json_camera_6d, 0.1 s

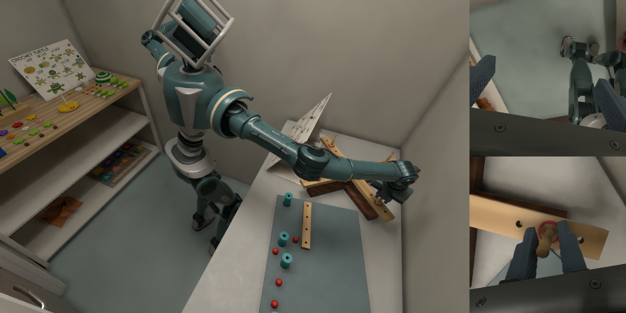R 561 156 872, 23 51 83, 66 54 -52, 23. L -175 -552 1267, 1 70 72, 60 57 -56, 110. Base. Camera 865, 0 -70 -71
{"right": {"position": [0.561, 0.156, 0.872], "rotation": [0.717, -0.665, 0.210, 0.658, 0.544, -0.521], "gripper": 0.023}, "left": {"position": [-0.175, -0.552, 1.267], "rotation": [0.797, -0.437, 0.416, 0.604, 0.570, -0.558], "gripper": 0.110}, "base": [0.000, 0.000, 0.000]}

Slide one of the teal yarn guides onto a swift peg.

{"right": {"position": [0.559, 0.129, 0.843], "rotation": [0.717, -0.665, 0.211, 0.658, 0.544, -0.521], "gripper": 0.023}, "left": {"position": [-0.175, -0.552, 1.267], "rotation": [0.797, -0.437, 0.416, 0.604, 0.569, -0.558], "gripper": 0.110}, "base": [0.000, 0.000, 0.000]}
